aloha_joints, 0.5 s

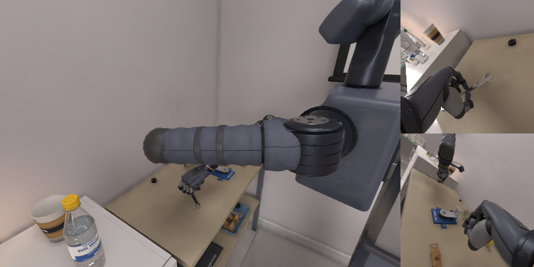R joints 19 43 -20 95 104 -58 -65, 518 -181 113, 18 48 -86, 30 80 51, 0, tips 21 44 80, 17 48 125, 6 44 74, -10 40 66, -23 39 60. L joints 83 35 -116 113 -129 102 -24, 464 223 61, 9 5 -99, -36 -93 -8, 2, tips 17 -34 106, 19 -58 108, 6 -44 66, -10 -42 59, -21 -41 54. Torso joints 704. Base. Camera -45 624 603, 68 -62 -39, -67 -74 -1
[1.445, 0.603, -2.020, 1.978, -2.257, 1.784, -0.412, 0.02, 0.017, -0.034, 0.106, 0.019, -0.058, 0.108, 0.006, -0.044, 0.066, -0.010, -0.042, 0.059, -0.021, -0.041, 0.054, 0.326, 0.754, -0.351, 1.659, 1.822, -1.015, -1.131, 0.00, 0.021, 0.044, 0.080, 0.017, 0.048, 0.125, 0.006, 0.044, 0.074, -0.010, 0.040, 0.066, -0.023, 0.039, 0.060, 0.704, 0.000, 0.000, 0.000]

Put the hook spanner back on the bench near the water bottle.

[1.405, 0.815, -1.967, 1.753, -2.070, 1.779, -0.377, 0.00, 0.017, -0.036, 0.105, 0.019, -0.055, 0.106, 0.006, -0.044, 0.067, -0.010, -0.042, 0.058, -0.021, -0.040, 0.055, 0.326, 0.754, -0.351, 1.656, 1.823, -1.017, -1.133, 0.00, 0.021, 0.044, 0.080, 0.017, 0.049, 0.125, 0.006, 0.044, 0.074, -0.010, 0.041, 0.067, -0.023, 0.038, 0.060, 0.704, 0.000, 0.000, 0.000]
